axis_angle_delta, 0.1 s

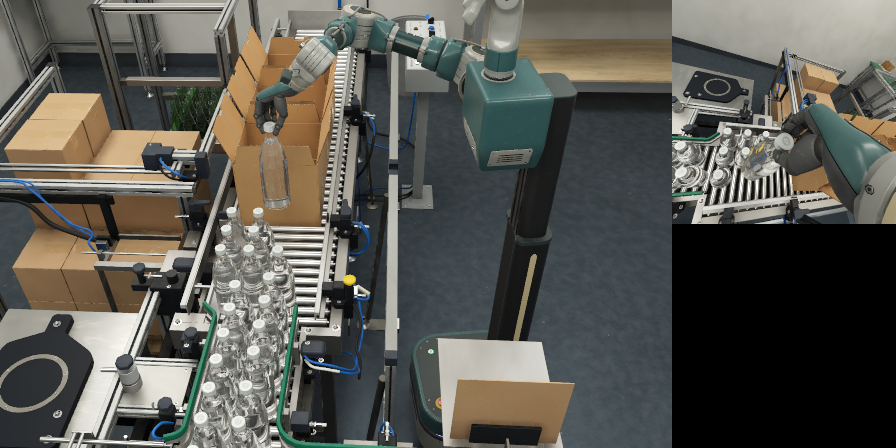R 610 -18 533, 12 21 -97, 86 -51 0, 17, tips 16 32 123, 20 65 125, 4 63 125, -12 58 121, -28 61 109. Base. Camera 522 1422 1436, -3 -76 -65, -100 7 -3

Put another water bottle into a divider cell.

position: 0.1 -4.4 3.2; rotation: -0.14 -0.09 -0.99 2.5; gripper: 0.2; thumb: 0.2 2.6 -1.0; index: 0.0 -1.8 -0.6; middle: 0.1 -1.0 -0.4; ring: 0.0 0.0 0.0; little: 0.0 0.0 0.0
base: 0.0 0.0 0.0
